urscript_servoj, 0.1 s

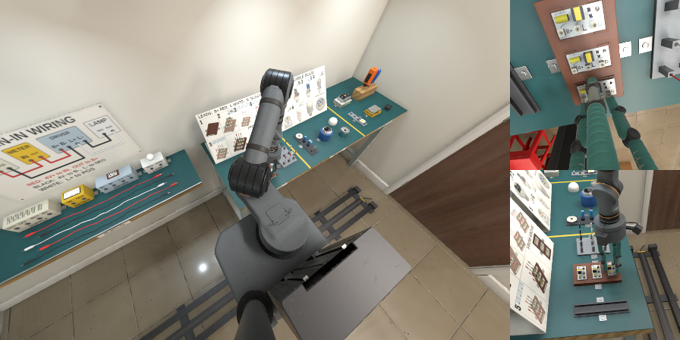R joints -3 54 59 120 -14 6 -69, 391 -209 40, -7 5 -100, 49 -87 -8, 38. Torso joints 873. Camera -2 131 893, 45 -28 -85, -54 -84 0
servoj([-0.0586, 0.9345, 1.0339, 2.0967, -0.2499, 0.1087, -1.1964])
rq_move(180)
set_torso([0.873])

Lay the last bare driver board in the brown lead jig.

servoj([-0.0902, 0.9737, 1.0531, 2.0807, -0.2947, 0.1013, -1.1555])
rq_move(201)
